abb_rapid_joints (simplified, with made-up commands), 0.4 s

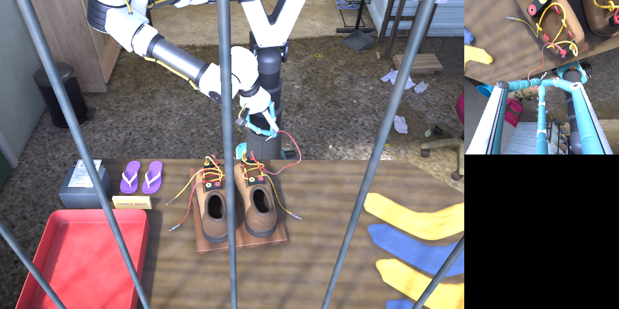R joints 109 50 -121 110 -64 58 23, 420 -79 990, -12 36 -93, -91 -41 -4, 1, tips 0 -9 199, 4 4 199, -6 4 198. Torso joints 398. Base. Camera 1298 -304 1835, -69 8 -72, 14 99 -2
MoveAbsJ [109.5,50.2,-121.3,110.3,-64.2,58.2,22.7], v10, fine, tool0;
g_MoveTo 1.4;
Set_thumb [0.0,-9.0,199.4];
Set_index [3.7,3.8,198.7];
Set_middle [-5.7,4.1,198.5];
Set_torso [398.3];
Set_base [0.0,0.0,0.0];

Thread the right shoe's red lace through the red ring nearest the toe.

MoveAbsJ [104.4,56.4,-123.8,104.3,-62.0,56.2,17.6], v200, fine, tool0;
g_MoveTo 0.0;
Set_thumb [0.0,-2.1,196.3];
Set_index [-3.0,-1.9,195.3];
Set_middle [1.2,-1.0,195.5];
Set_torso [395.6];
Set_base [-0.1,0.0,0.0];
